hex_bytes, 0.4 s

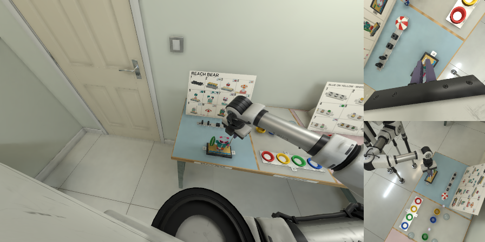R 253 477 355, 28 94 20, 58 0 -82, 9. Base. Head 19 47. Camera 1423, 0 73 68, 100 0 0

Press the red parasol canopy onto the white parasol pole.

8477FB8278028257E3CFB800800800800800
